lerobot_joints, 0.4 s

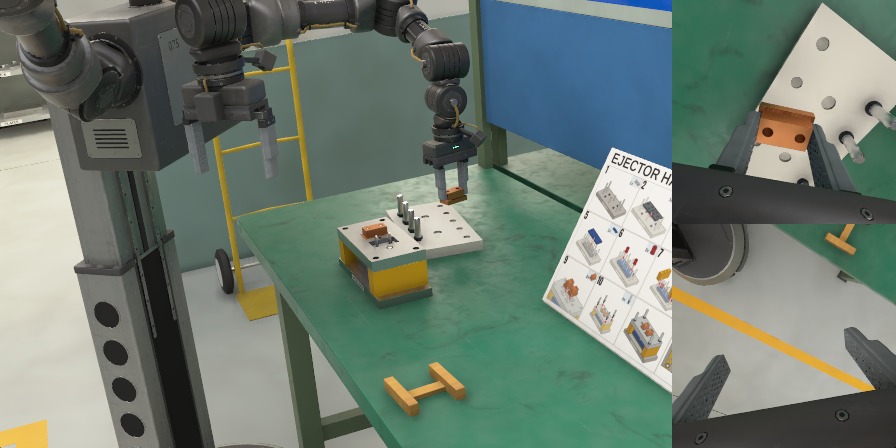R joints 150 51 -136 123 -76 31 -112, 411 -389 1221, 0 0 -100, 99 -13 0, 110. L joints 88 43 -113 96 -67 -4 -78, 514 345 919, 1 0 -100, -64 -77 -1, 45. Torso joints 835. Base. Camera 1012 -1415 1568, -38 85 -36, 92 36 -11
{"right_j1.pos": 149.5, "right_j2.pos": 51.1, "right_j3.pos": -135.8, "right_j4.pos": 122.7, "right_j5.pos": -75.9, "right_j6.pos": 30.8, "right_j7.pos": -111.6, "right_grip.pos": 100, "left_j1.pos": 88.3, "left_j2.pos": 43.2, "left_j3.pos": -112.5, "left_j4.pos": 95.5, "left_j5.pos": -66.5, "left_j6.pos": -3.8, "left_j7.pos": -77.7, "left_grip.pos": 41, "t1.pos": 834.7, "forward.pos": 0.0, "left.pos": 0.0, "turn_left.pos": 0.0}

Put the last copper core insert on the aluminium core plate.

{"right_j1.pos": 149.6, "right_j2.pos": 51.1, "right_j3.pos": -135.8, "right_j4.pos": 122.7, "right_j5.pos": -76.0, "right_j6.pos": 30.8, "right_j7.pos": -111.6, "right_grip.pos": 100, "left_j1.pos": 89.8, "left_j2.pos": 33.0, "left_j3.pos": -110.4, "left_j4.pos": 106.1, "left_j5.pos": -70.3, "left_j6.pos": -5.9, "left_j7.pos": -61.4, "left_grip.pos": 32, "t1.pos": 834.0, "forward.pos": 0.0, "left.pos": 0.0, "turn_left.pos": 0.0}
